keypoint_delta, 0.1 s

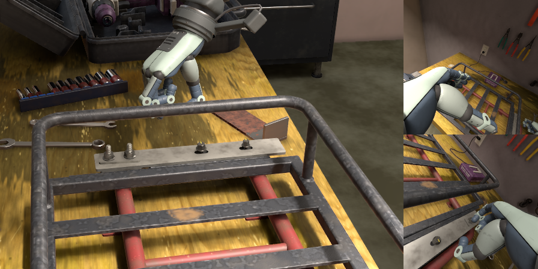R -26 447 816, 11 97 -20, -82 -3 -57, 21, tips 14 17 91, 13 64 92, 6 37 62, -8 34 55. L 242 118 584, -71 53 46, 44 -17 88, 81, tips 13 10 103, 18 -89 104, 3 -89 105, -11 -90 102. Camera 1470, 1 50 86, 100 -2 0

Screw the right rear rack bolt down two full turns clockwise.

R511503499499498498507500505t500503500i500495500m500500500r500500500 L500500500
